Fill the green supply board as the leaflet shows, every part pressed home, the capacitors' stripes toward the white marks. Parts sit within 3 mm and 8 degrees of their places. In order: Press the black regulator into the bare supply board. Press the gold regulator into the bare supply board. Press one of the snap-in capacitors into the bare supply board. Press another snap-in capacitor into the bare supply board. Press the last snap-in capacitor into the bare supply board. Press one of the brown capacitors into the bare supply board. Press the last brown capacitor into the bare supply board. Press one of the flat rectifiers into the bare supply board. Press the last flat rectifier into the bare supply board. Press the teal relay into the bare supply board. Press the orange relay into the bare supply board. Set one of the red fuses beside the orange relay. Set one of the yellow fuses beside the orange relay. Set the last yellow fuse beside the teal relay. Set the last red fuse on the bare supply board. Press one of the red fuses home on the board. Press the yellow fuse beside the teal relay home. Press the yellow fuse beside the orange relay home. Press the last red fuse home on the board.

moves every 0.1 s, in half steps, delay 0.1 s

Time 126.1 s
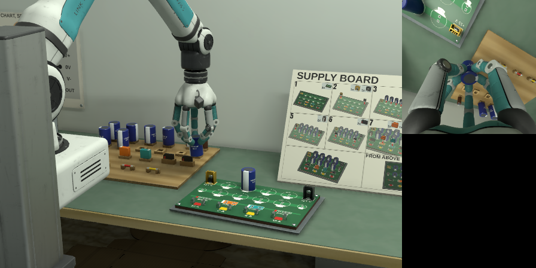C518 R498627640498600497423500564028t500480644i520494645m513518645r487518645l480494645e455502575

R556498430497416504500
R555500431498418505500
R552500435498422505500
R547506442498430505500
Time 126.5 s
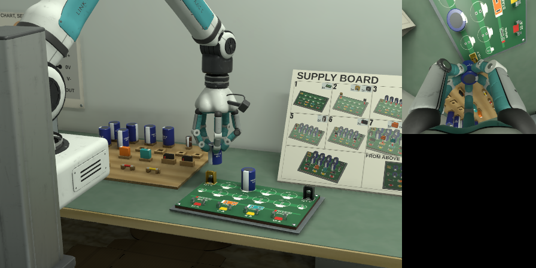C518 R509627627497600494401497515028t500480644i520494645m513518645r487518645l480494645e459501570

R534520458497448504500
R520534474498470501500
R508530489500486500500
R500520496
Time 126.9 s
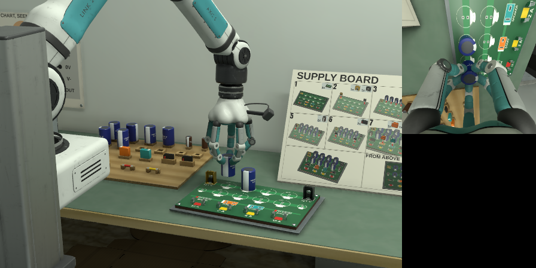C518 R516633619496600492402495482028t500480644i520494645m513518645r487518645l480494645e464503569

hold
hold
Ri453516450m469461449r532461448
hold
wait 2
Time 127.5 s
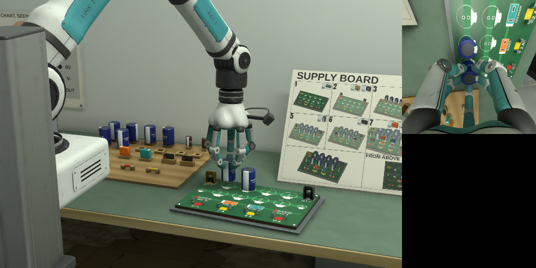C518 R516635619496600492402495481028t500480644i520494645m513518645r487518645l480494645e465504569

R498498501
hold
R497500499
hold
R499498498
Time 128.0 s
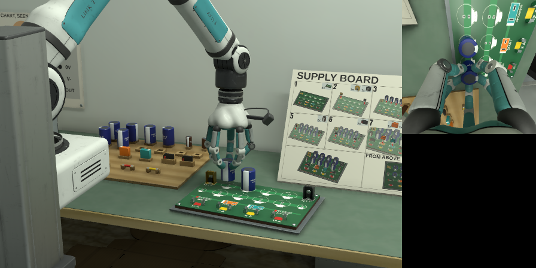C518 R515635619496600492402495481028t500480644i520494645m513518645r487518645l480494645e465504570

hold
R501500497
R502506499501502502500
R502508499
R502508499
R502504499t500534472m469461448r532460448
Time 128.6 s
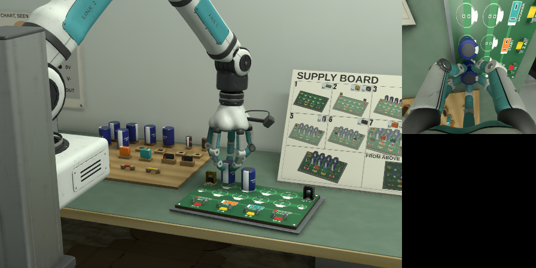C518 R516636619495600492402494482028t500480644i520494645m513518645r487518645l480494645e465505570

R499504498
R499504498
R499508498
R499516498
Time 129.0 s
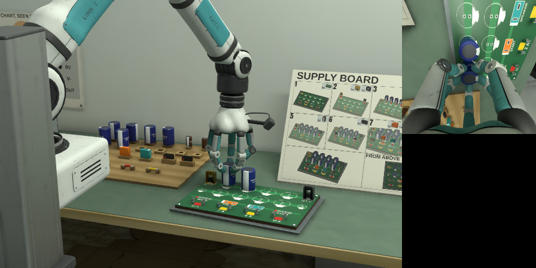C518 R516637619496600492402494482028t500480644i520494645m513518645r487518645l480494645e466506570

R499524498
R498530496t500534473i453516451m469461449r532461449l546515452
R498530496
R498532496t500534471i453515450m471460451r529459450l546514452
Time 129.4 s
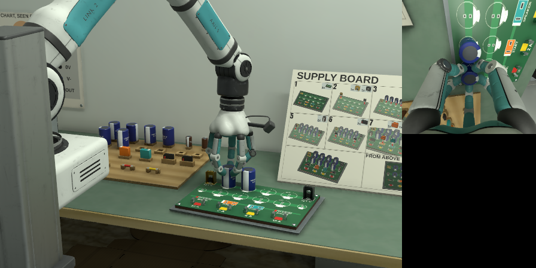C518 R516639619496600493402495482028t500480644i520494645m513518645r487519645l480494645e467507571

hold
hold
R499518498
R499506498
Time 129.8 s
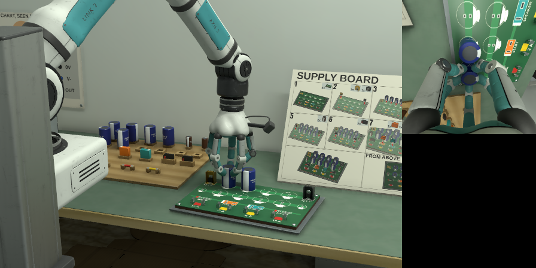C518 R516639619496600493402495482027t500480644i520494645m514518645r487518645l480494644e467507571

R499500498
R499494498
R499492498
hold
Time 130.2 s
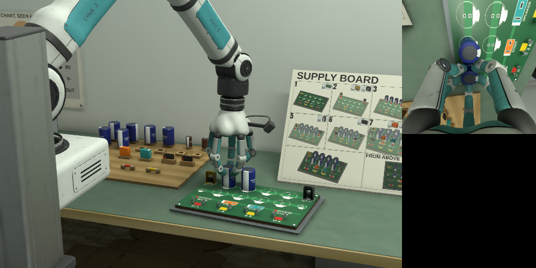C518 R516639619495600492402494482027t500480644i520494645m513518645r486518645l480494645e467507571

hold
R499496498t500520488i470510479m482475480r519475480l529509480
R499498498t500501500i499500500m500499500r500499500l501500500
Rt500499500i500500501m500500501r500500501l500501500
Ri500500499m500500499r500500499l500500499
R499502498t500500499i500500499m500500499r500500499l501500499
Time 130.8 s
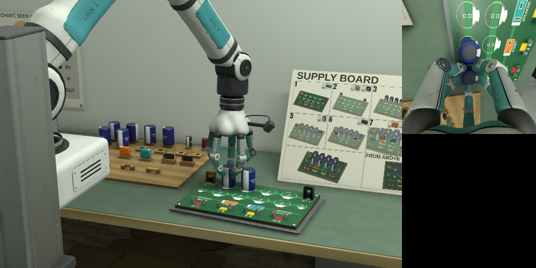C518 R516639619496600493402494482032t500478645i522493646m515519646r485519646l478493646e466506571

R499500498t500500499l500500499
R499490498t500499499i500500499m500500499r500500499
R497476499
R491456505502504499500
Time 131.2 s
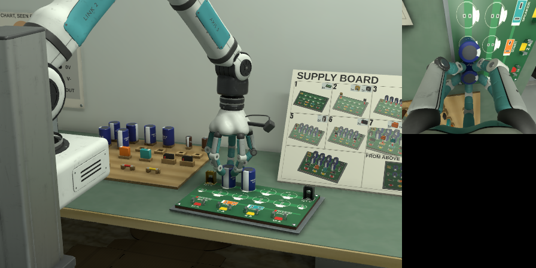C518 R516638619496600492402494482034t500476644i523493646m515520646r484520646l477493645e466506571

R481444516502512499500
R456458541498530496500t500499501i503499501m501501501r499502501l498499501
R431480563497546495500t500498502m501502501l497499501
R414494578499556494500t500497502i504499501m501503501r499503501l496499501
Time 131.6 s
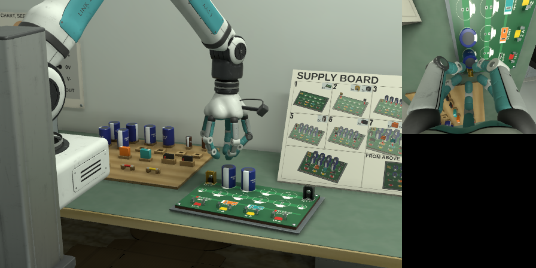C518 R511629624496600493400496494034t500476644i523493645m515520645r485520645l477493645e461501570

R407498586501562493500t500497502m501502501r499502501l497499501
R404498588501566493500
R404498588501566493500
R404500588503566492500t500499500
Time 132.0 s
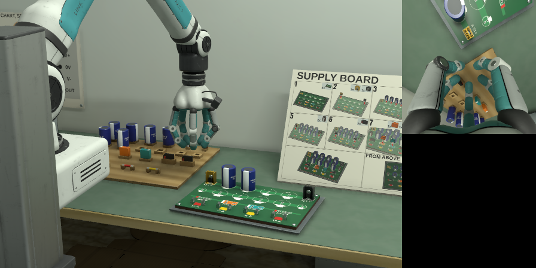C518 R489628645499600494410502544040t500472647i527492646m516523646r483523646l473491646e449503580

R405500587503566492500
R405498587503566494500
R406498589503566494500
R405498587503566494500
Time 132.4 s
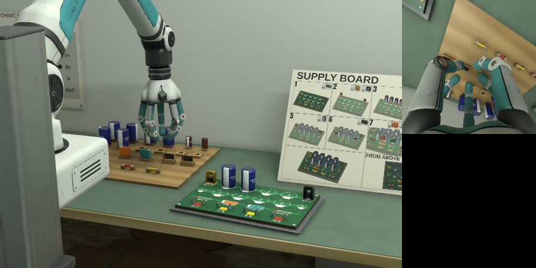C518 R467628665503600494442506582040t500472646i527492646m516523646r483523647l473491646e439509589

R405500587506566495500
R407498586506566495500
R407498586506564495500
R407498586506564495500
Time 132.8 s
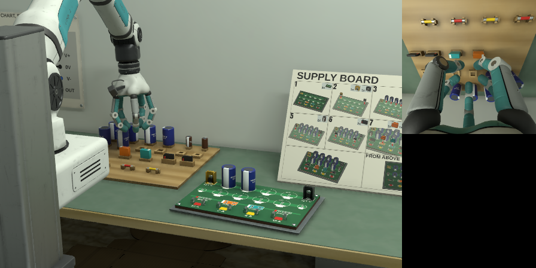C518 R449628682505600495483506598041t500472646i527492646m516523646r483523647l473491646e432516597

R412500582506562495500
R428502566507550496500
R450502546505536497500
R474506524504520498500
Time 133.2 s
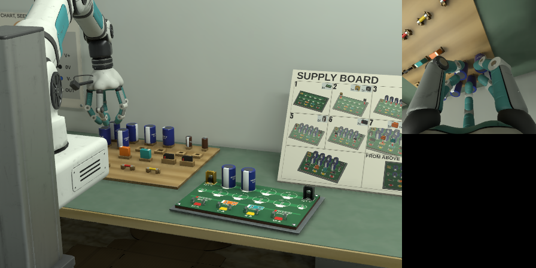C518 R430629700508600496527502596041t500472646i527492646m516523646r483523647l473491646e423532606

R492512506503508501500
hold
R503500496
R501498497
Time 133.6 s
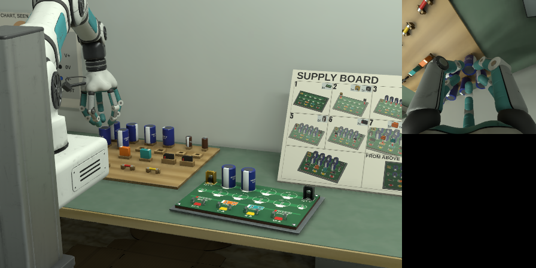C518 R426631704508600496536500593041t500472646i527492646m516523646r483523647l473491646e421537608

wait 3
R503496496
hold
R503498496
R503498496
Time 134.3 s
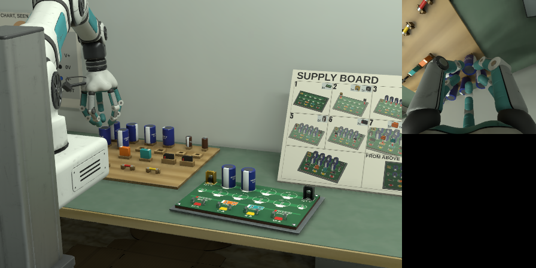C518 R427631704508600497536500593041t500472646i527492646m516523646r483523647l473491646e421537608

hold
hold
R500508496499502498500
R500520496
R501526497
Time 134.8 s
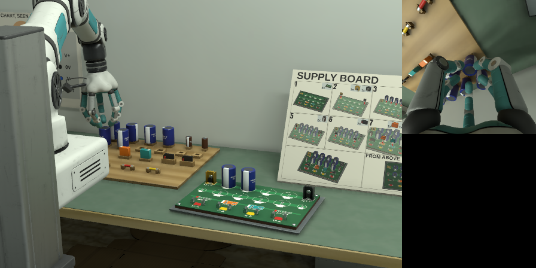C518 R427633703509600496537501593041t500472646i527492646m516523646r483523647l473491646e421538609

R501524497
R501518497
R501508497
R501500497
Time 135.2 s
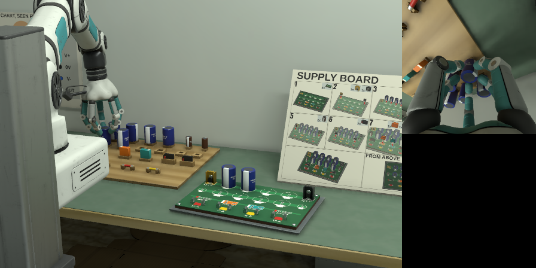C518 R427638704509600496537501593041t500472646i527492646m516523646r483523647l473491646e421541610

hold
R501498497
hold
Rt500501500i499500500m499499500r501499500l501500500
Rt500505500i496501500m497496500r503496500l504501500
hold
Rt500505500i496501500m497496500r503496500l504502500
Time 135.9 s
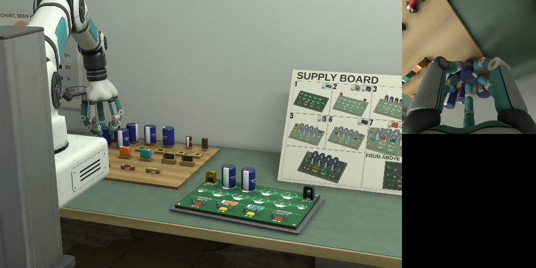C518 R427638704509600496537500593036t500474646i525492646m515521647r485521647l475492647e421541610

Rt500505500i496501500m497496500r503496500l505502500
Rt500499500i495501500m500500499r501500500
Rt500516491i478507487m486481486r514481486l522507487
Rt500531479i461513468m475466467r525466467l539512468
Rt500538469i454515451m471460452r529460451l547515451
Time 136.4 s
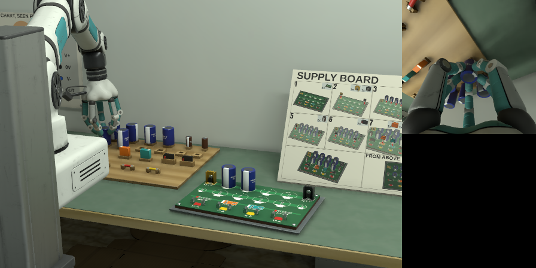C518 R427638703509600496537500593031t500477646i522493647m514519646r487519647l478493647e421541610

Rt500538468i453515450m471460451r529460450l547514450
Rr529460450
R501494497t500537469m471459450
R501490497t500537470
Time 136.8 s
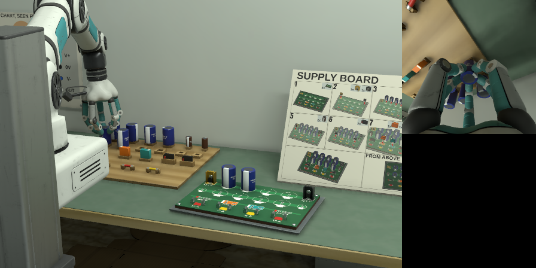C518 R427638704509600496537500593027t500479645i521494645m513518645r488518645l480494645e421541610

R501486497
R501482497
R501478497
R502470495
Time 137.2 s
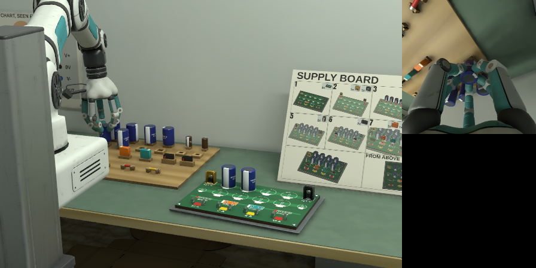C518 R427636704509600496537500593027t500479645i521494645m513518645r488518645l480494645e421539609

R507450492500498500500
R517430485500494500500
R540434464501486502500
R565452442501476502500
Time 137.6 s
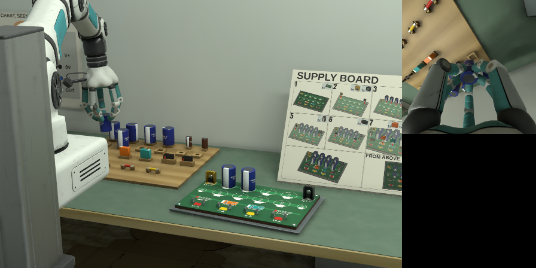C518 R428626702509600496535500594027t500479645i521494645m513518645r488518645l480494645e422533607

R587474424499468503500
R596490416499464503500
R600498415498462501500
R599496413498462501500
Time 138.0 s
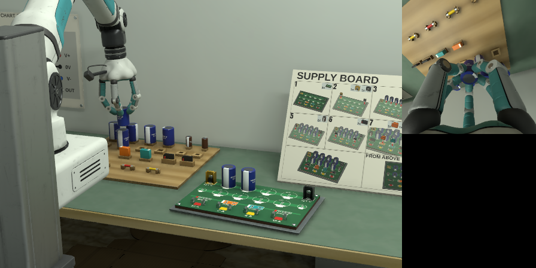C518 R445620688507600499513500599027t500479645i521494645m513518645r488518645l480494645e430514596

R597496414500462500500
R599496413500462500500
R599498413500462500500
R600498415500462500500
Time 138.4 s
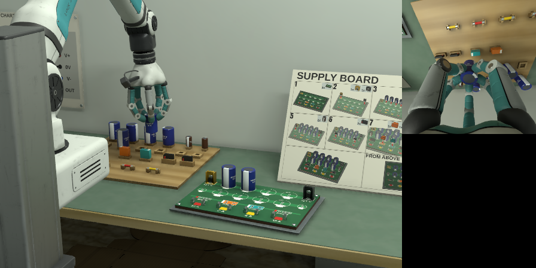C518 R467619669507600501484500599027t500479645i521494645m513518645r488518645l480494645e438504585

R599496413498462501500
R599496413498462501500
R598498416499462498500
R597498414501462497500
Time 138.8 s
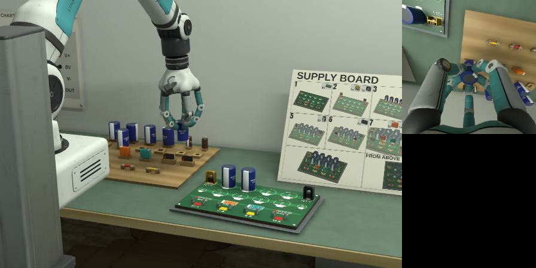C518 R489619650505600503456500590027t500479645i521494645m513518645r488518645l480494645e447498574

R597496414502462499500
R599496413500462500500
R600498415499462498500
R598498416501462497500
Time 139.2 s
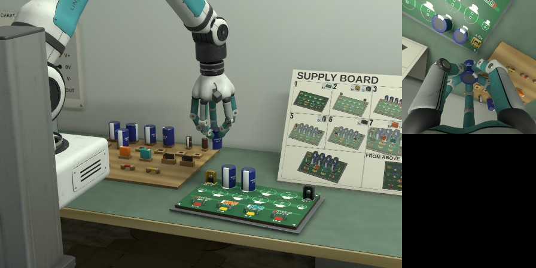C518 R511619632504600505432499574027t500479645i521494645m513518645r488518645l480494645e455496566

R595502415501462497500
R591508419501464497500i453514449
R573526436501470497500
R551544455499480498500
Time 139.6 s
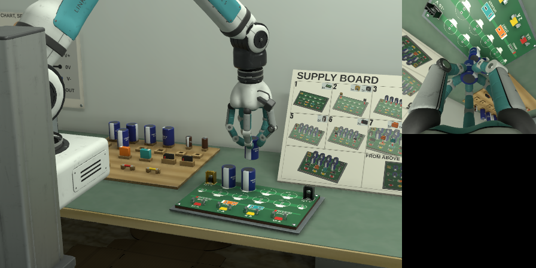C518 R532620614504600507414499552027t500479645i521494645m513518645r488518645l480494645e464497559

R526554476499490498500
R507552492
R498536496
R497518499
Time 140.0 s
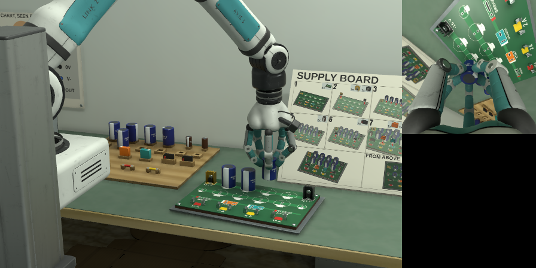C518 R539631607504600508410500543027t500479645i521494645m513518645r488518645l480494645e472503559

R497506499
hold
hold
hold
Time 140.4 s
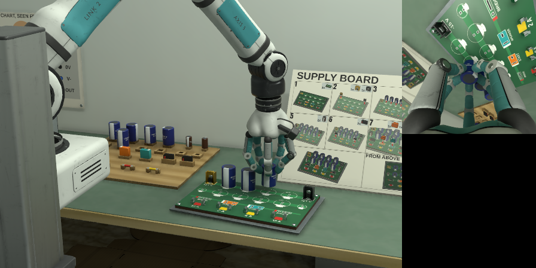C518 R539634607504600508410500543027t500479645i521494645m513518645r488518645l480494645e473504560

hold
hold
R496498500
hold
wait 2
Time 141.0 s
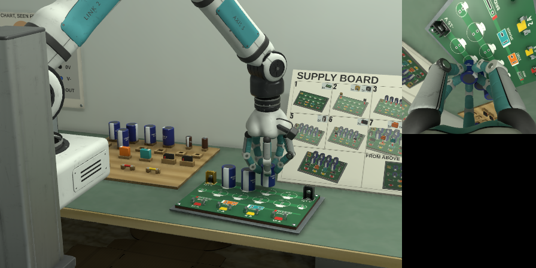C518 R539634608504600508410500543027t500479645i521494645m513518645r488518645l480494645e473504560

R502504499498498501500
R503512501494498501500
R500512500
R499506498
R499502498
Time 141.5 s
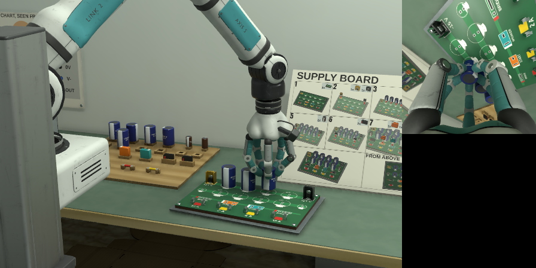C518 R539636608503600505409501542027t500479645i521494645m513518645r488518645l480494645e474506561

R499504498
R499508498
R499510498
R499518498
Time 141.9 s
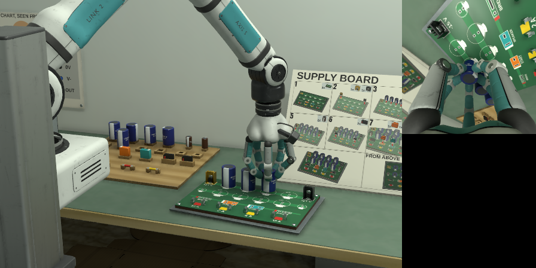C518 R539638608503600505409501542027t500479645i521494645m513518645r488518645l480494645e475507562

R499526498t500536471m472459451l547512451
R499530498
R499530498t500537469i453514451l546514451
hold
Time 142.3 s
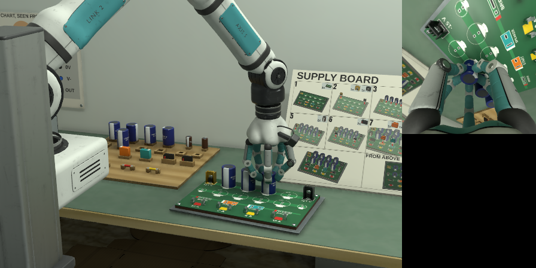C518 R539639608504600505409501542027t500479645i521494645m513518645r488518645l480494645e476508562

R499530498
hold
hold
R499518498
R499506498
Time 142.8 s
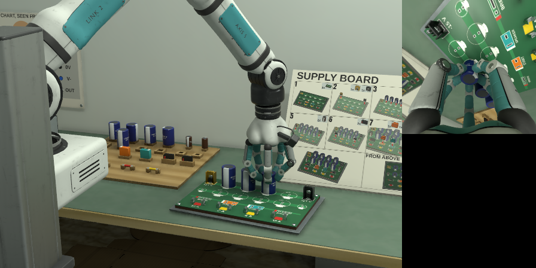C518 R539639608504600505409501542027t500479645i521495645m513518645r488518645l480494645e476508562

R499500498
R499494498
R499492498
hold
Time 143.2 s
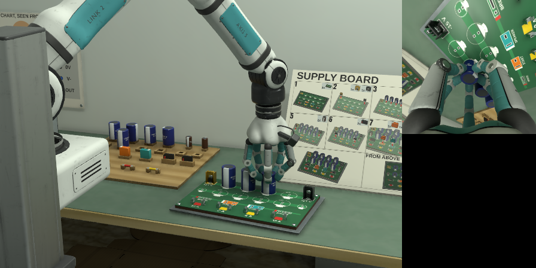C518 R539639608503600505409501542027t500479645i521494645m513518645r488518645l480494645e475508562

hold
R499496498t500521487i471509480m482474480r518475480l529509480
R499498498t500501500i499500500m500499500r500499500l501500500
Rt500499500i500500501m500500501r500500501l500500501
Ri500500499m500500499r500500499l500500499
Rt500500499i500500499m500500499r500500499l501500499
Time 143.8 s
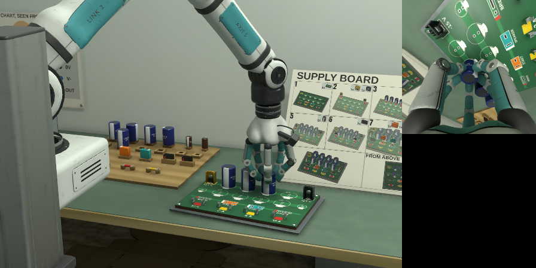C518 R539639608503600505409501542031t500477646i523494646m514520646r486519646l478493646e475507562

R499500498t500500499l500500499
R499488498t500499499i501500499m501501499r500501499l499500499
R497474499
R491454509501504502500
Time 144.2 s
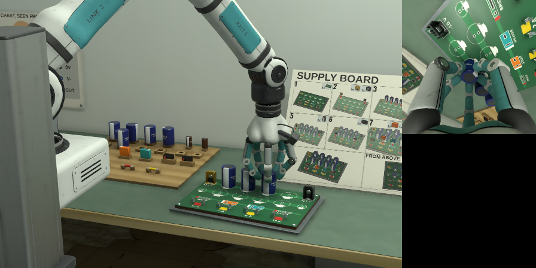C518 R539637608503600505409501542034t500476645i524493646m515521645r486521645l477493645e475507562

R481444524501510502500
R460460554501522502500t500499501i502499501m501501501r498501501l498499501
R440484580502534504500t500498501i502498501r498502501l497499501
R428496600503542505500t500497501m501502501l497498501
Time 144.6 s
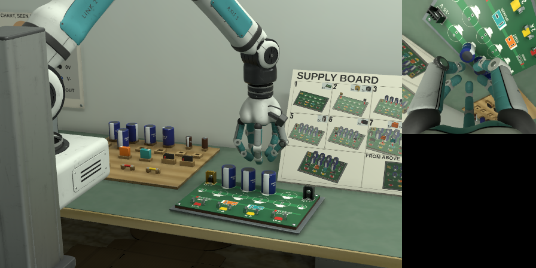C518 R533629616503600505415499553036t500475645i525493645m515522645r485521645l476493645e470503562

R423498607503546505500t500498501m501501501r498502501l498499501
R421498608503548505500t500498501i501499501r499501501
R421500608501548506500
R423500607501548506500
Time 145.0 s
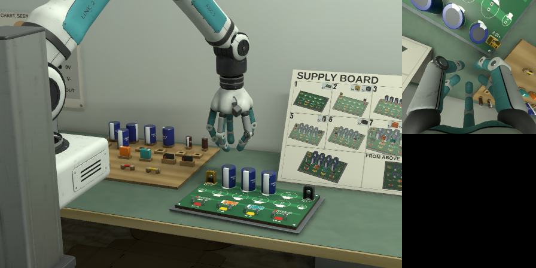C518 R516628640501600506439496579040t500472646i527491646m516523646r484523646l473492646e463505572

R424500609503548505500
R424498609503548505500
R423498607503548505500
R423498607501548506500
